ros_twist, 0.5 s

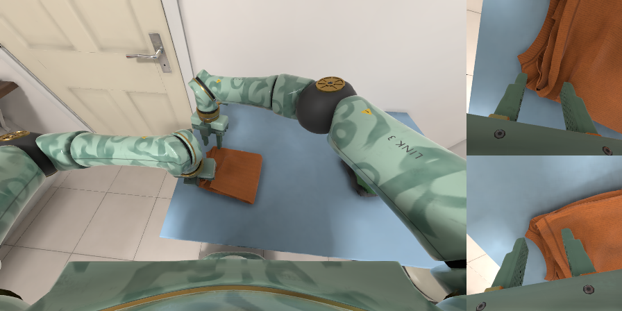R 516 76 56, -11 1 -99, -33 -94 3, 42. L 382 100 53, 22 -4 -98, -8 -100 2, 42. Base. Head 0 56. Camera 159 0 508, 56 0 -83, 0 -100 0

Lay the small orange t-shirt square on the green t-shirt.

right_twist: {linear: {x: 0.005, y: 0.001, z: 0.001}, angular: {x: 0.00, y: 0.01, z: -0.05}}
right_gripper: {position: 0.042}
left_twist: {linear: {x: 0.003, y: 0.007, z: 0.001}, angular: {x: 0.01, y: 0.04, z: -0.01}}
left_gripper: {position: 0.042}
cmd_vel: {linear: {x: 0.000, y: 0.000}, angular: {z: 0.000}}
head: {pan: 0.00, tilt: 0.00}
